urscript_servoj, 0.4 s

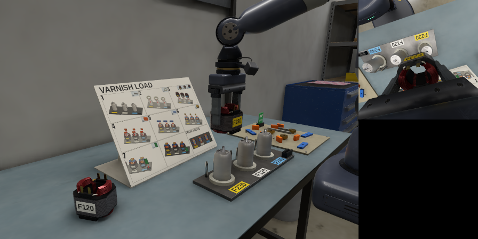R joints -36 22 94 0 65 35, 380 236 172, -1 0 -100, -2 100 0, 82. Torso joints 528. Base. Camera 4 785 331, 69 -68 -25, -70 -72 0
servoj([-0.6313, 0.3761, 1.6326, 0.0040, 1.1370, 0.6100])
rq_move(65)
set_torso([0.528])
set_base([0.000, 0.000, 0.0000])

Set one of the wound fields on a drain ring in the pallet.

servoj([-0.7338, 0.3959, 1.6365, 0.0065, 1.1053, 0.7199])
rq_move(93)
set_base([0.000, 0.000, -0.0005])
